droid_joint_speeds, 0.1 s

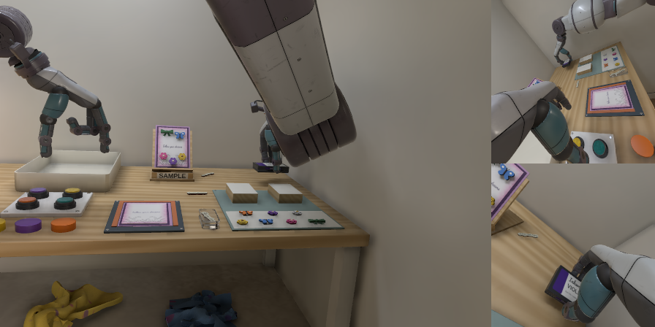R joints 73 15 -28 54 32 -63 -15, 980 -199 58, 3 -12 -99, 91 42 -2, 59, tips 20 17 153, 30 96 155, 5 97 155. L joints 63 63 -57 131 50 -61 30, 562 170 131, 1 -1 -100, -82 57 -1, 68, tips 21 2 153, 21 -118 154, 9 -54 93. Torso joints 496. Base. Camera -132 -341 279, 96 20 -20, 21 -97 7

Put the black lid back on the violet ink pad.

[0.24, -0.17, 0.05, -0.86, 0.34, 0.36, -0.77, 0.63, 0.000, 0.000, 0.000, 0.000, 0.000, 0.000, 0.000, 0.000, 0.000, 0.00, 0.00, 0.00, 0.01, -0.01, -0.01, 0.01, 0.43, 0.000, 0.000, 0.000, 0.000, 0.000, 0.000, 0.000, 0.000, 0.000, 0.000, 0.000, 0.000, 0.00]
